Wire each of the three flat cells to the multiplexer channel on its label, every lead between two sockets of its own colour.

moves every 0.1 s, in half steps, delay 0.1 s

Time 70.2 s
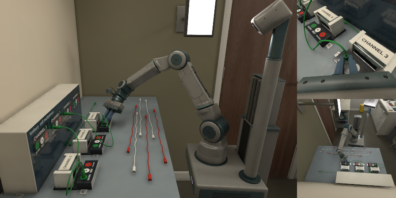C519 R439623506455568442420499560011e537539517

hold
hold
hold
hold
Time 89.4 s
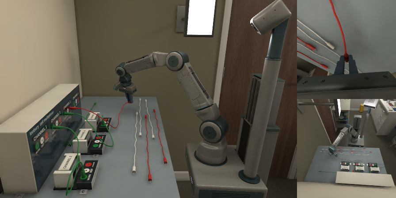C519 R469616570515597521419500559011e535539515

R479496459475522521500
R479494461475522523500
R479494459477522525500
R479496461479522525500
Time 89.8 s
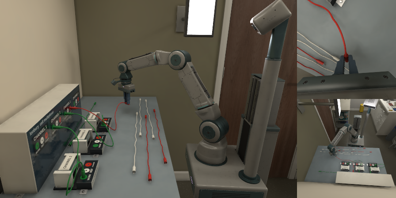C519 R464615561501600501430500572011e539538517

R479494463479522525500
R477494463481522527500
R477492463481522527500
R477492463483522527500
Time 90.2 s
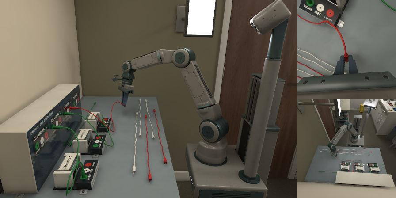C519 R459614553482597487443500582011e544535516

R477492463483522529500
R477492465485522531500
R477490467487522530500
R477490465487522530500
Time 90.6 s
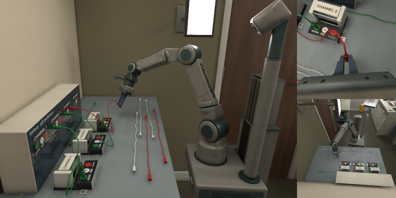C519 R454612545459589481458500591011e551531514

R477488465489520530500
R477488467489520530500
R477490469491522532500
R477490469493522532500
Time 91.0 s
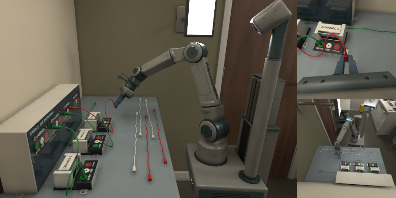C519 R449610537437576482473501596011e557528510

R479490471495520530500
R479490473495518528500e522498511
R477498471497516522500e515504526
R475512467497512516500e497508522
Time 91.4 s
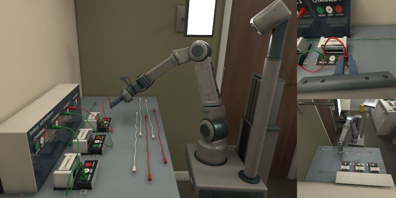C519 R444608531420559490488500599011e562527510

R473522463498508512500e474506501
R475532471500504508500e462506487
R479542485
R488536496500502502500
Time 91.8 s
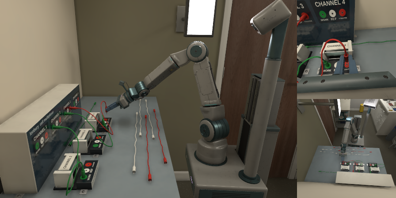C519 R439612524414551495494500600011e558528511

hold
R500502500
hold
hold
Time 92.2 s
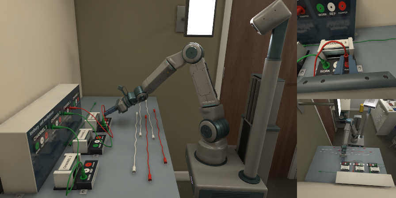C519 R438617523414551496495500600011e554530511

R500498500
R500500500498500502500
R500506502496500504500
R502510502496500504500
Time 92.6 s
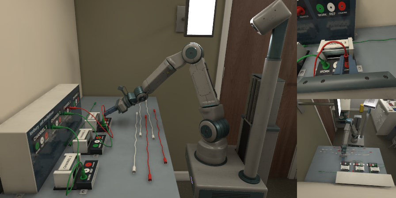C519 R438617523413550495495501600011e554530512

R502510502
R500510500
R500512500
R500512498
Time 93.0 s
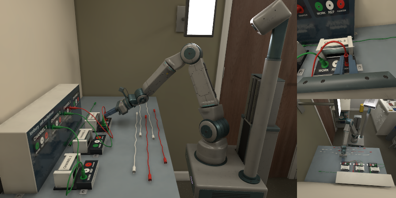C519 R438620524413549494495502600011e552531513

R500512500
R500514500
R500514500
R500516500
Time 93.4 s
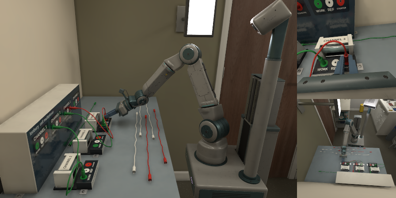C519 R438622524412548494495502600011e551531513

R500518500
R498520500500500498500
R498520500
R500524500500500498500
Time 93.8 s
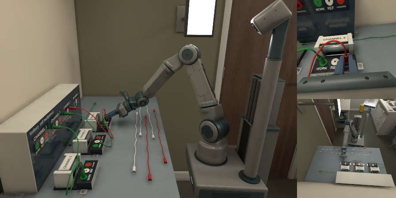C519 R438623524412547494495502600011e549532513

R500530500
R500534500
R498502500500500498500
hold
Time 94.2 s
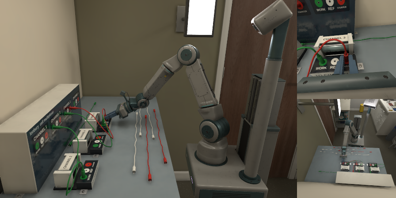C519 R438624524410544494495502600012e548532514

hold
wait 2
R498496500
R498494500
hold
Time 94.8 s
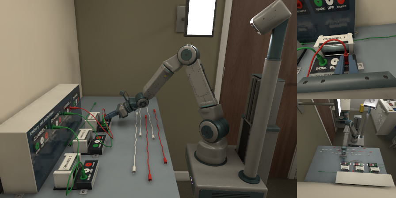C519 R438624524411546494495502600011e549532513

hold
R500500500500500500500
hold
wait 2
R500500500500500500510
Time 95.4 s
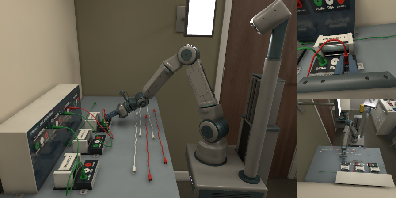C519 R438624524412546494495502600011e549532513

R500500500500500500509
hold
hold
R508494500
R522482501500500502500e519486479
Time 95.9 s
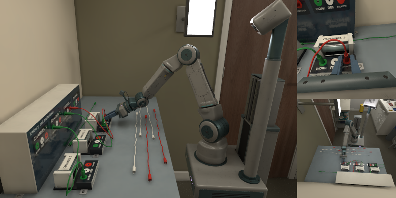C519 R438624524412546494495502600020e549532513

R542468505498500498500e539476465
R564460506494500490500
R576458509491500480500
R574468512491502472500
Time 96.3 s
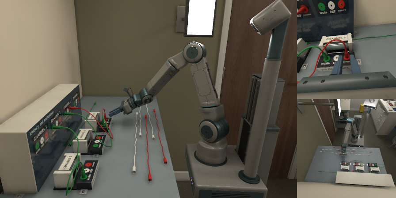C519 R446618524413548493495504600020e557527506

R564476514491508468500
R553484514495516468500
R545488515497522470500
R538490513499528472500
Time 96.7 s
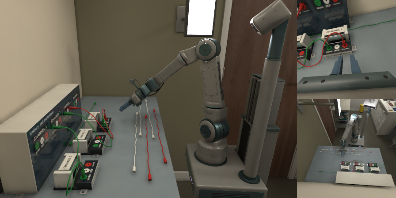C519 R460612527424565495502510599020e568523495

R539490515501530474500
R539488515501530476500
R541488515501532476500
R541488517503534478500
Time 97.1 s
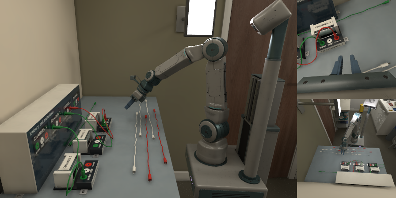C519 R469609530439578509524507597020e573522487

R543486515505536482500
R545484517506538486500
R545482517506538488500
R543482519506538492500
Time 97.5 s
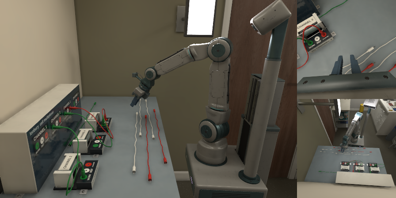C519 R478606533454585526549500587020e577521481

R543484517504538496500
R545486515504540498500
R543492517504540500500
R535508519504540504500
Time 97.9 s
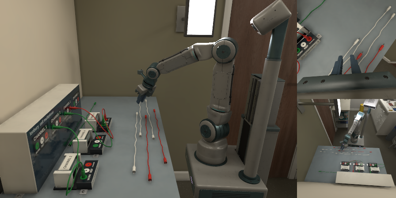C519 R487603536467586540571495570020e580521475

R527524519502538506500
R519536517500538504500
R513540516498538504500
R508542512496538504500
